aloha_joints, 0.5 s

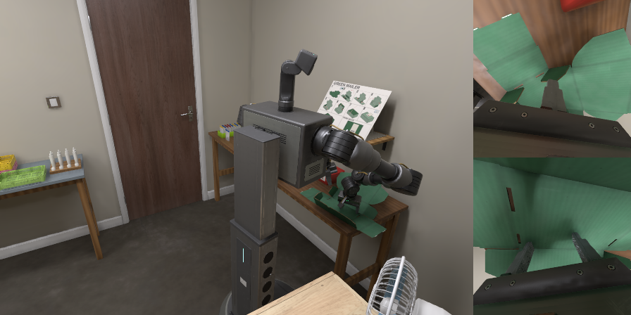R joints 58 28 -100 102 -49 -50 130, 476 -135 18, 39 12 -91, -29 96 0, 76. L joints 73 11 -100 98 -66 -35 38, 502 22 107, 31 -17 -94, 69 -64 34, 0. Torso joints 852. Base. Camera -824 -777 928, 56 72 -41, 78 -62 -1
[1.276, 0.194, -1.739, 1.703, -1.153, -0.614, 0.670, 0.00, 1.019, 0.485, -1.737, 1.776, -0.860, -0.868, 2.264, 0.69, 0.852, 0.000, 0.000, 0.000]

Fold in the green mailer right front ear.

[1.252, 0.195, -1.697, 1.713, -1.172, -0.561, 0.768, 0.36, 1.013, 0.482, -1.744, 1.759, -0.846, -0.859, 2.246, 0.69, 0.852, 0.000, 0.000, 0.000]
